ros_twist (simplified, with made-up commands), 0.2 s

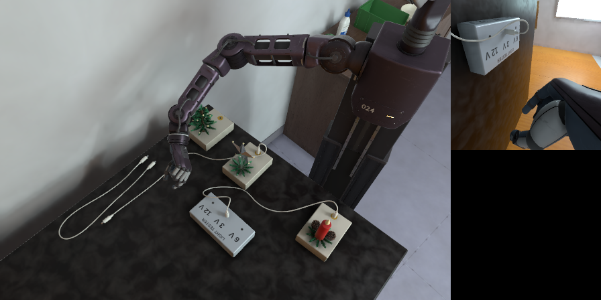R 517 -464 1152, 78 -22 -59, 28 96 0, 16, tips 12 20 104, 13 60 105, 5 37 62, -9 33 56, -18 33 50. Base. Camera 893 -63 2071, -50 -28 -82, -49 87 0

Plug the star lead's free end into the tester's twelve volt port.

twist: {linear: {x: 0.000, y: 0.002, z: 0.001}, angular: {x: 0.00, y: 0.00, z: 0.00}}
gripper: {position: 0.016}
thumb: {thumb_x: 0.000, thumb_y: 0.000, thumb_z: 0.000}
index: {index_x: 0.000, index_y: 0.000, index_z: 0.000}
middle: {middle_x: 0.000, middle_y: 0.000, middle_z: 0.000}
ring: {ring_x: 0.000, ring_y: 0.000, ring_z: 0.000}
little: {little_x: 0.000, little_y: 0.000, little_z: 0.000}
cmd_vel: {linear: {x: 0.213, y: -0.201}, angular: {z: -0.02}}
